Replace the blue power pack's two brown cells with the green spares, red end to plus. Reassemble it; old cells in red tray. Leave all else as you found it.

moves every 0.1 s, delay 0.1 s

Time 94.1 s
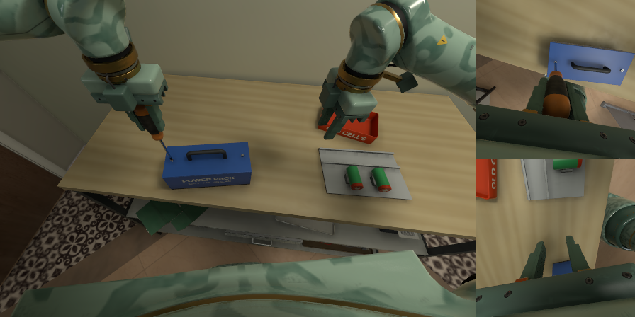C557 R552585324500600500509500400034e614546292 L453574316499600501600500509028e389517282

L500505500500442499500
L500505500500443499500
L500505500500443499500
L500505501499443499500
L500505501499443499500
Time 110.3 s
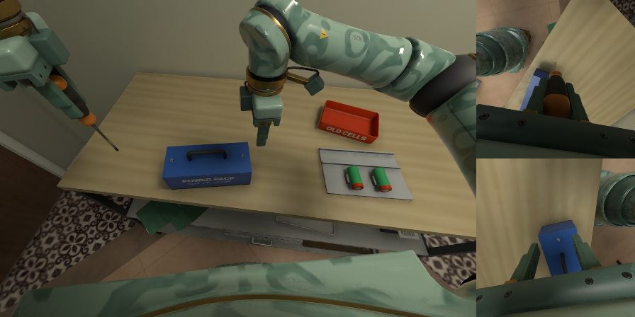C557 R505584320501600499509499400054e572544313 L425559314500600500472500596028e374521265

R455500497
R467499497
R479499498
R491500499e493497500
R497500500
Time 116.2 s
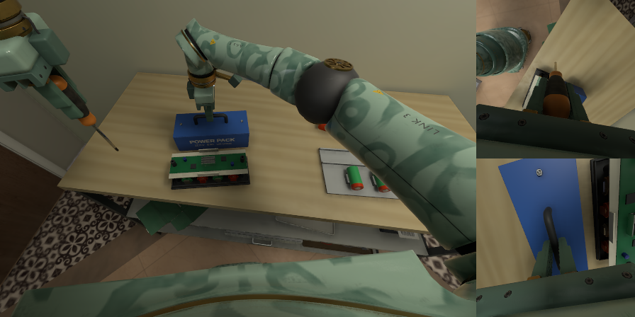C557 R476605354500600500508500400026e533545309 L424560314500600500472500596028e374521265

hold
hold
R500489499500500500540
R501478497500500500540
R506474483500500500527
R511475466e538496511
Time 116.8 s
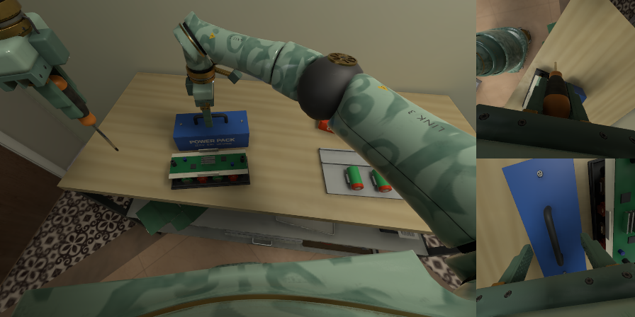C557 R476600354500600500509500400078e534543310 L424560314500600500472500596028e374521265

R515477454e543500509
R516479448
R516482449
R515483452
R511488464
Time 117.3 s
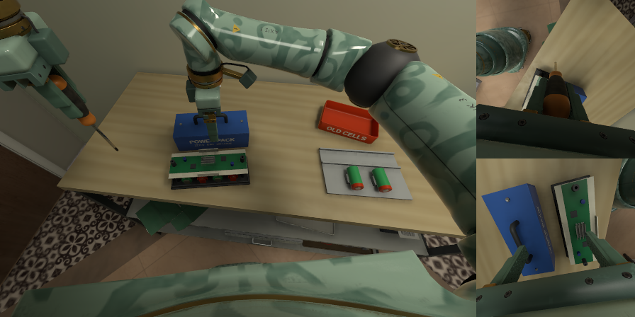C557 R484588330500600501509501400095e554541314 L424559314500600500472500596028e374521265

R507492477
R504496488
hold
hold
R500499499
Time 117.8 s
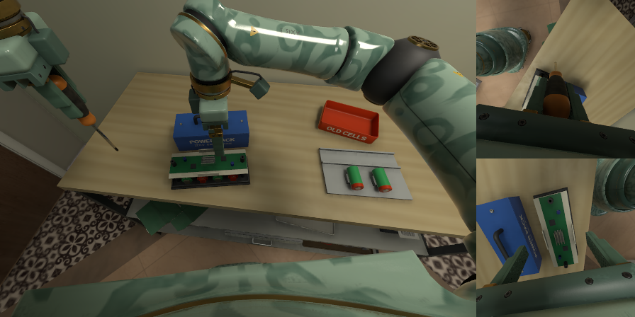C557 R488585319500600500508500400095e559540314 L424559314500600500472500596028e374521265

hold
hold
R497508499
R493517499
R489527499
R486534498
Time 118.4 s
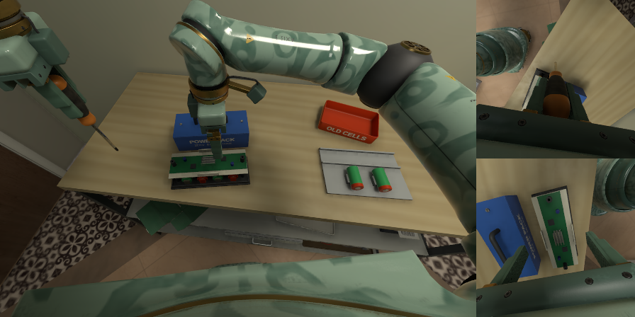C557 R486588319500600500508500400095e557543314 L424559314500600500472500596028e374521265

R485538498
R485537498
R488531498
R491525498
R495519499
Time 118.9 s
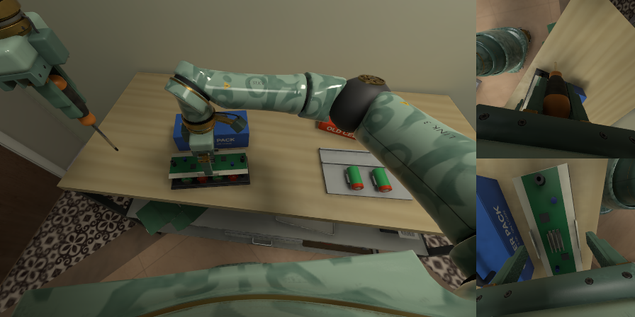C557 R478607318500600500508500400095e550554311 L425559314500600500472500596028e374521265

R498513500
R500507500
hold
hold
hold
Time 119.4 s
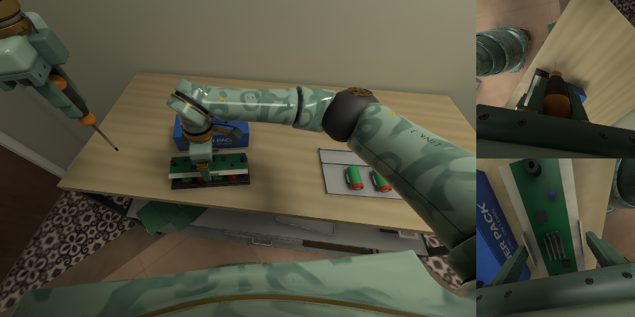C557 R477614318500600500509500400095e549558310 L424559314500600500472500596028e374521265

R501499499500500500497
hold
R500499500500500500497
R500499500500500500497
R500500500500500500497
R500500499501500500497
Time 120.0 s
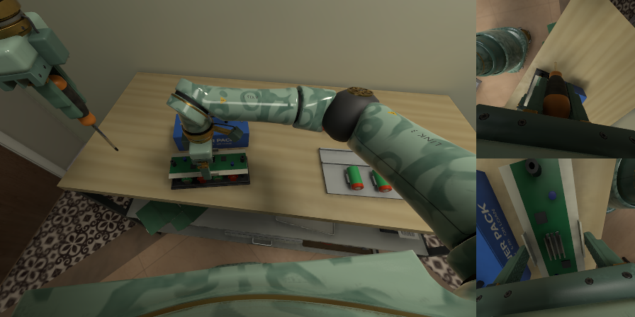C557 R477614318500600500509500400089e549558310 L424559314500600500472500596028e374521265

R500499499501500500497
R501499500500500500497
R501500500500500500497
hold
R500500499500500500497
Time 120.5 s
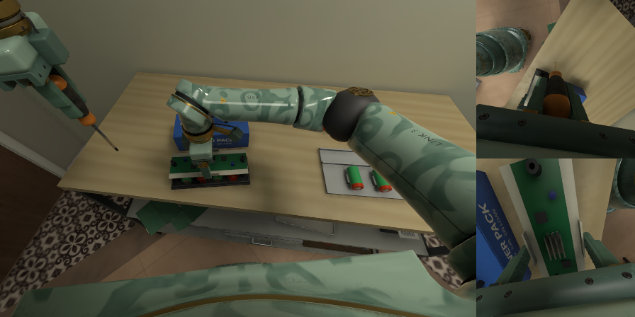C557 R477614318500600500509500400083e549558310 L424559314500600500472500596028e374521265

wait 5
R500492499 L503502502501508497500
R500485499 L507506505501517493500
R500481500 L510509508503526488500
R502481500 L513513511506533485500
R508482504 L515514513509538483500
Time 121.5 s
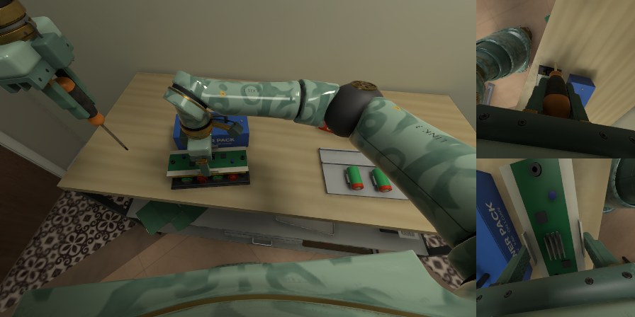C557 R477609318500600500509500400083e549555311 L427562316510599501496500600028e373524265

R517484510 L516514513511539483500
R532486519 L517515513515539483500
R544489525 L516514513518538483500e498515497
R550489528 L516514513520538483500
R551489529 L516514513523536483500
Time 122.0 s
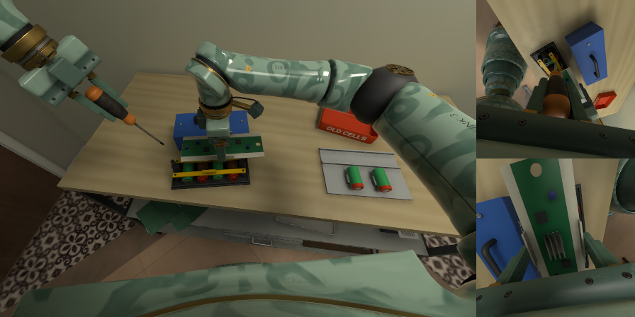C557 R490601326500600500509500400083e561549313 L436571324543590504559469575028e371534263

R550491529 L515514514526534483500
R550493529 L514513514527532483500
R551498529 L515513513530531484500
R551504529 L516513513532529484500
R547513527 L515512513534525484500
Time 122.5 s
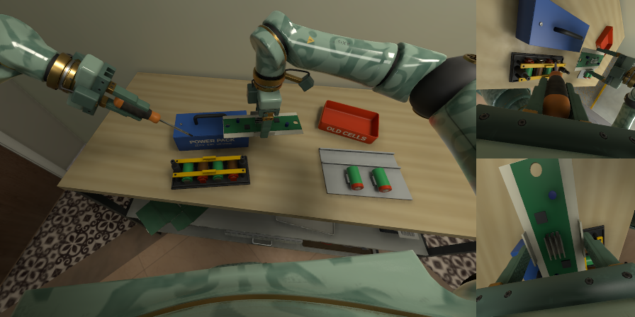C557 R518597343500600500509500400083e583544310 L444579332572569506569428502028e372545263

R542523525 L514512513535523484500
R532535519 L513513513537521484500
R522544512 L513514513539519484500
R512544506 L513515513541516485500
R505538502 L513516513541513485500
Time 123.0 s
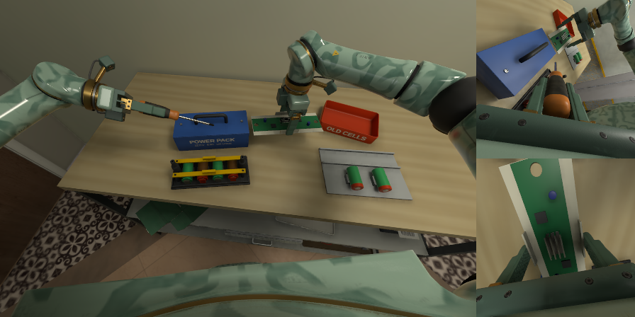C557 R538613355500600500509500400083e591551306 L451586339592539508533437430028e379561266

R501528500 L512515512540510485500
R500518500 L510514511536507487500
R500512500 L507511507527504491500
R499510499 L505507504518502494500
R499506499 L503503502
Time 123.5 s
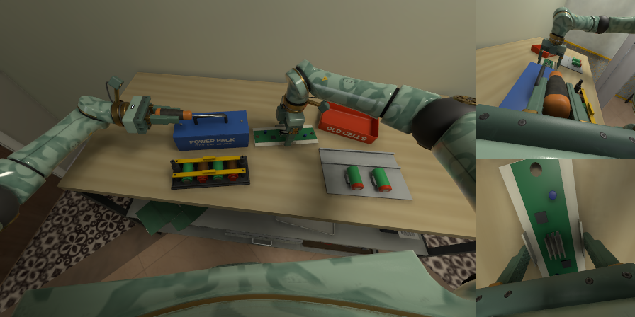C557 R540627356500600500509500400083e589558305 L457594346599510508509492401028e391575271

L501501500502500499500
hold
hold
R500501499500500500513 L501507500
R500500499 L501515500
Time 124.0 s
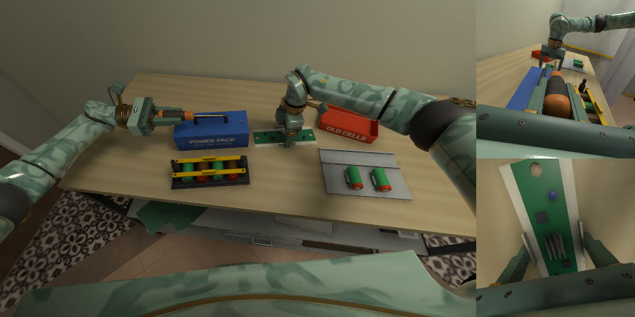C557 R540629356500600500508500400083e589559305 L458595346599506508508500400028e393577272

L502520499
L502520499
L501516499
L500511500
L501508500
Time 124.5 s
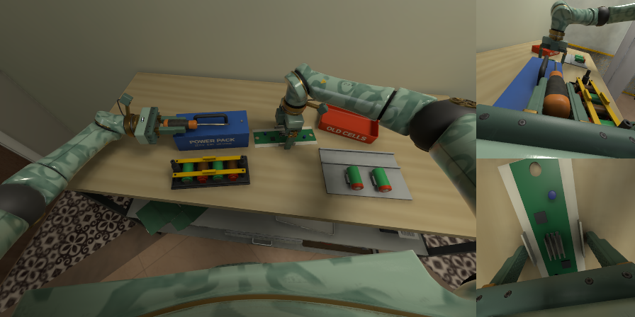C557 R540629356500600500508500400096e589559305 L458605346599506508508500400028e398580273

L500507499
L500504499
L500504499500500501500
hold
hold
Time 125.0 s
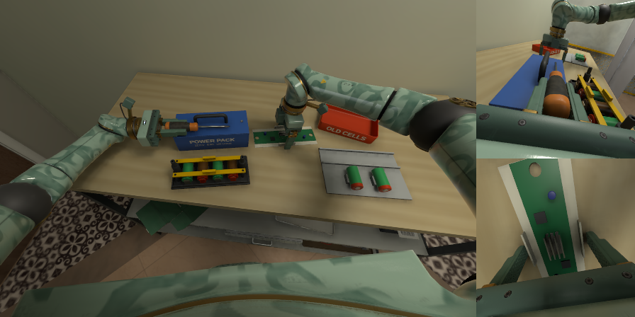C557 R540629356500600500508500400096e589559305 L458608346599506508508500400028e399580274

R499490500 L500502500500500501516
R497479498500500501500 L500500500
R485472492500500504500
R472469484499500507500
R463468478499500509500
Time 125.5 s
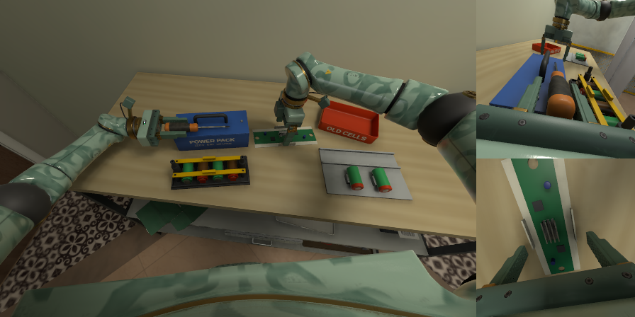C557 R535619353496600500508501400096e591556305 L458608346599507508508500400044e399580273

R457470475499500510500e496502501
R454474473499500511500
R452479472499500511500
R450484471498500512500
R448489470498500512500
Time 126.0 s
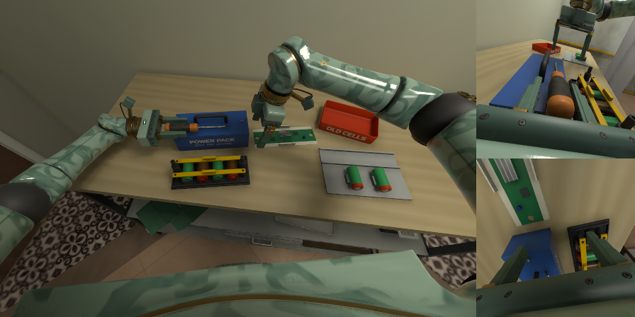C557 R507604337474597498508500400096e586558306 L458608346599507508508500400044e399580274

R452493473499500512500
R457494475499500511500
R468495481500500508500
R479497487500499506500
R490498493
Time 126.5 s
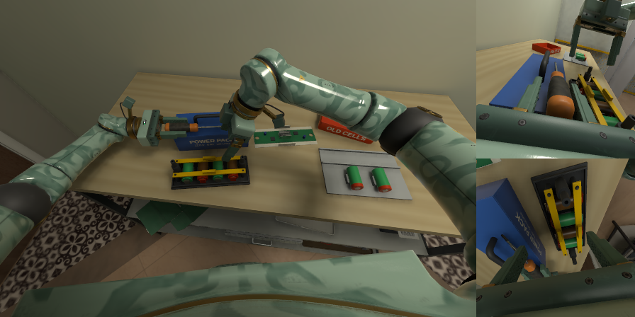C557 R488601326459591497508500400096e579565306 L459608346599507508508500400044e399580274

R497499498
hold
hold
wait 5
L490498498
L479496498
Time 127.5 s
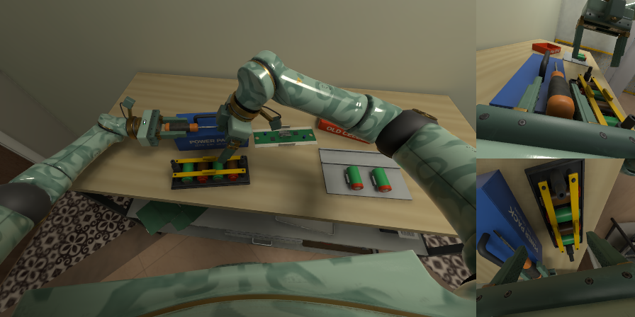C557 R487601325458591496509500400096e577566306 L458608346599507508508500400044e399580274

L472495498
L470495497
L471492497
L474486497
L478475497498500501500
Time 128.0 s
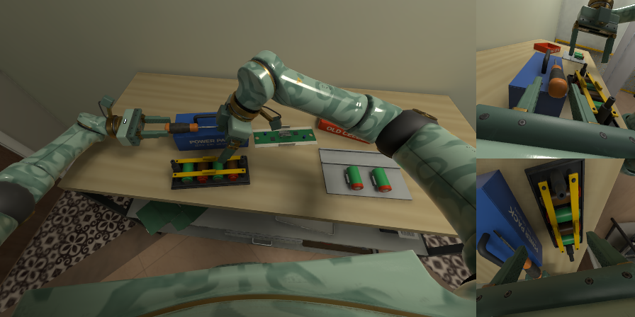C557 R487601325458591496509500400096e577566306 L444605345599507508508500400044e394576273

L483467496494500502500
L489475492481498504500
L494488488468496507500
L496498486460493509500
L497503485457491510500
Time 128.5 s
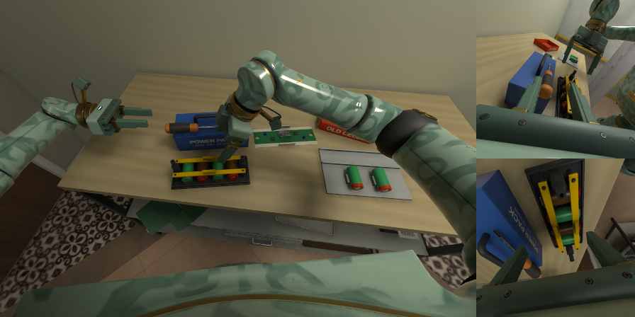C557 R487601325458591496509500400096e577566306 L436593342598516508512473404044e383569266

L497505484456488510500
L497505485457486510500e484481488
L497504485457484510500
L497504485457481510500
L497504484459479511500
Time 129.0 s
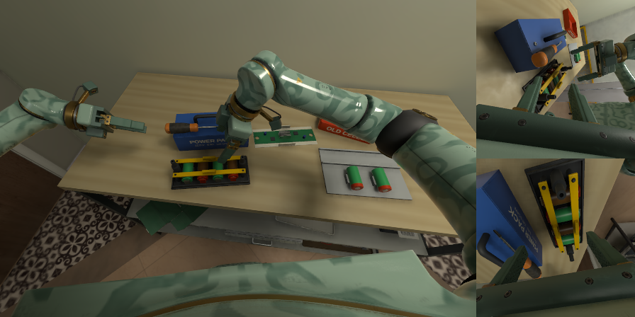C557 R487601325458591496509500400096e577566306 L434596334591540508540418459044e374560259

L496504484460477511500
L496504485461475511500
L496504485463474511500
L496504484465472511500
L496503484466469511500
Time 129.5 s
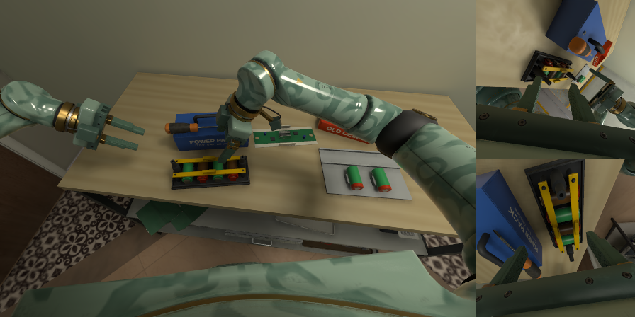C557 R487601325458591496509500400096e577566306 L432598325577564507555429544044e369551253

L496503485468467511500
L496503485469466511500
L496503485472467510500
L496503487477469509500
L497502490483476508500
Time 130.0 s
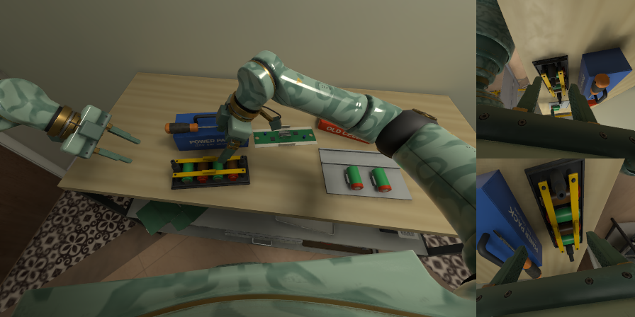C557 R487601325458591496509500400096e577566306 L430600317558581505518481597044e366546250

L498501493489484505500
L500500497494492502500
hold
hold
hold
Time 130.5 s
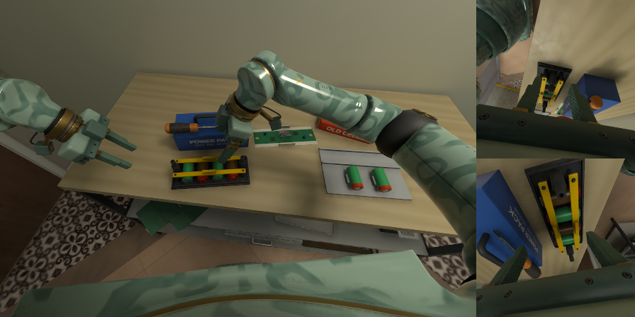C557 R487601325458591496509500400096e577566306 L429601314550587504492500600044e366545249

L500499499500500500538
hold
hold
L500500500
hold
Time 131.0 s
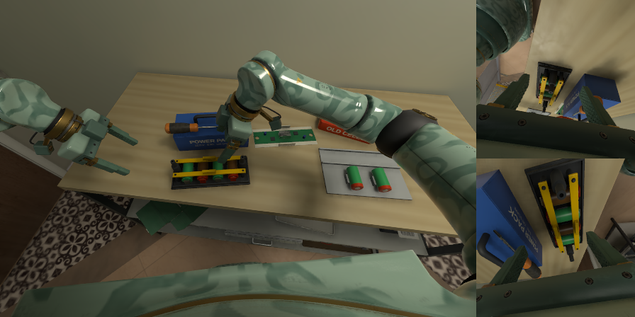C557 R487601325458591496509500400096e577566306 L429601314550587504492500600082e366545249

hold
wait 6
L505500500
L513502500
L524506501
L535508503
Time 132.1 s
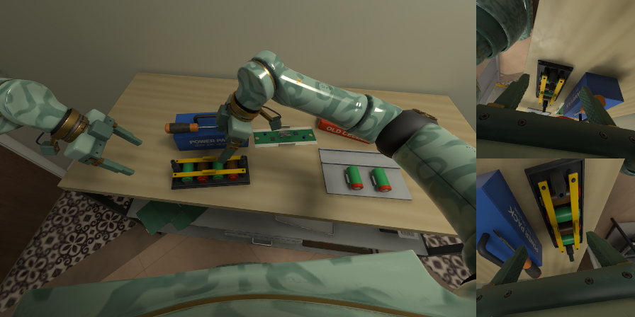C557 R487601325458591496509500400096e577566306 L433602314550587504492500600082e367546251

L544510504e514508528
L548511504e517510530
L550511504
L551513503
L546515503
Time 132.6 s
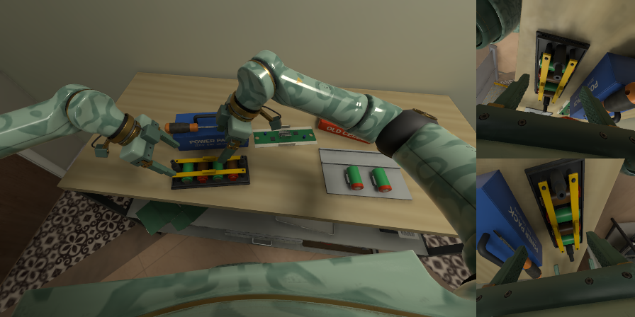C557 R487601325458591496509500400096e577566306 L458608317550587504492500600082e375552266

L538520503
L529520502
L519515501
L510509500
hold
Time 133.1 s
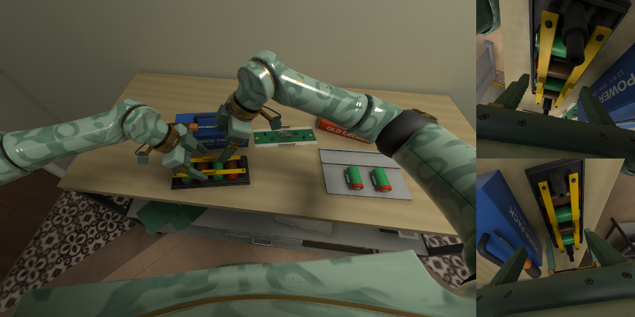C557 R487601325458591496509500400096e577566306 L475617318550587504492500600082e387560277

hold
L500500500
hold
L499503499
L498510499
L497514499
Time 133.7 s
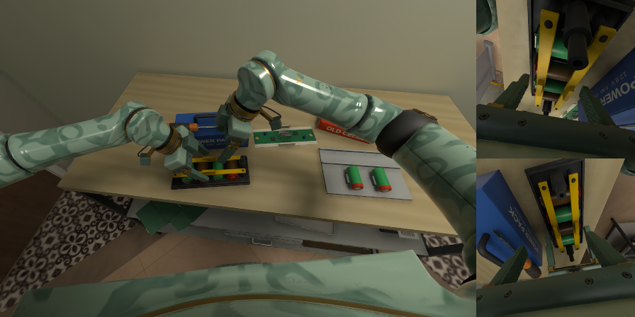C557 R487601325458591496509500400096e577566306 L475619318550586504492500600082e388561277

L498513500
L499511500
L500511499
L500512499
L500517500
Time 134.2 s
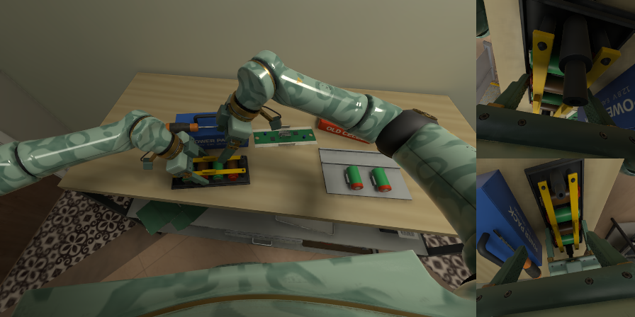C557 R487601325458591497509500400096e577566306 L474624319551586504492500600082e388564276

R500501501 L500519499
hold
L500518499
hold
hold
R500500502500500500460
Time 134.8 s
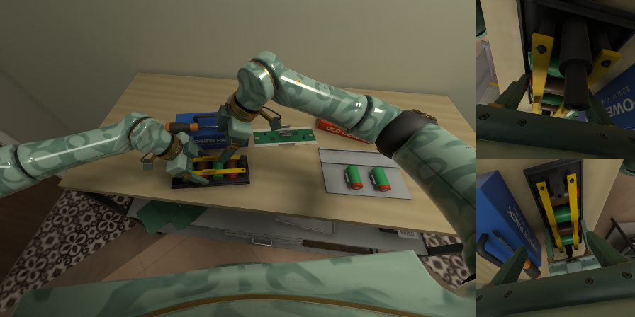C557 R487601325458591497509500400096e577566307 L474625319551586506492498600082e388565276

R500500502500500500460
R500500502500500500460
R500500502499500500466
hold
hold
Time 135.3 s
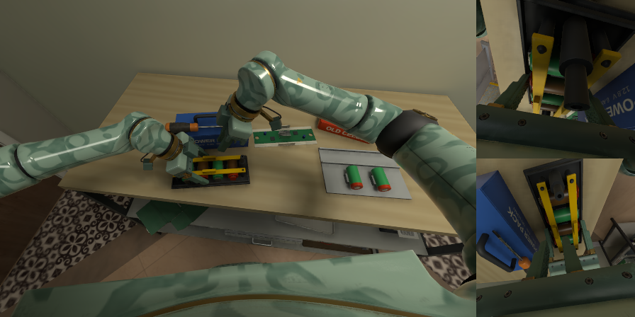C557 R487601325458591496509500400022e577566307 L474625319551586506492498600082e388565276

R497504502
R492510502
R487517501
R482523500500501500500
R481524500
